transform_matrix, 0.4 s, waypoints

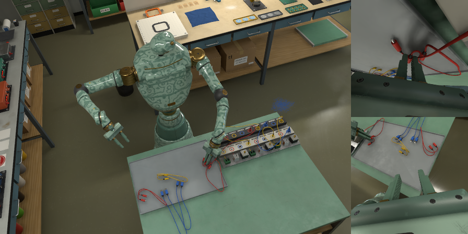R 461 -380 241, 57 42 -71, 58 -82 -1, 40. L 637 77 34, 28 -51 -81, 88 48 0, 10. Base. Camera 1530 -258 1640, -63 12 -77, 30 95 -9
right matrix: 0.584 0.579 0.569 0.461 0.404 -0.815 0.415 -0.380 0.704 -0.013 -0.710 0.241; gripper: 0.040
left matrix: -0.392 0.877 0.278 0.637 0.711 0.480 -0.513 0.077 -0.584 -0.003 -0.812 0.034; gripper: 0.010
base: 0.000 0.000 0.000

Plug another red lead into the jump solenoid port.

right matrix: 0.584 0.579 0.569 0.461 0.404 -0.815 0.415 -0.379 0.704 -0.012 -0.710 0.241
left matrix: -0.193 0.912 0.362 0.636 0.829 0.349 -0.437 0.124 -0.525 0.216 -0.823 0.141; gripper: 0.000
